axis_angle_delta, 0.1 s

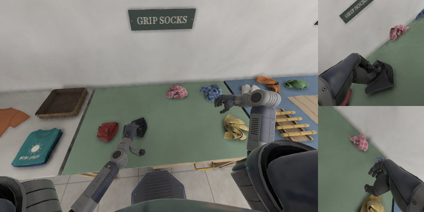R 439 -412 983, 0 0 -100, 100 9 0, 33, tips 15 23 124, 21 71 125, 4 71 125, -12 71 122, -28 74 109. L 444 102 836, 56 -13 -82, -79 19 -58, 0, tips 17 -41 124, 24 -55 127, 3 -52 126, -13 -47 122, -28 -49 109. Base. Camera 107 -10 1492, 61 -7 -79, -12 -99 0

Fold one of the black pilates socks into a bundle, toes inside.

right position: 0.0 0.0 0.0; gripper: 3.3; thumb: 0.0 0.0 0.0; index: 0.0 0.1 -0.1; middle: 0.0 0.0 0.0; ring: 0.0 0.1 0.0; little: 0.0 -0.1 0.0
left position: -0.5 -0.4 0.0; rotation: -0.20 0.13 0.97 1.0; thumb: 0.2 -3.2 -1.7; index: -0.5 2.1 -1.0; middle: 0.1 1.1 -0.6; ring: 0.0 0.0 0.0; little: 0.0 -0.1 0.0
base: 0.0 0.0 0.0
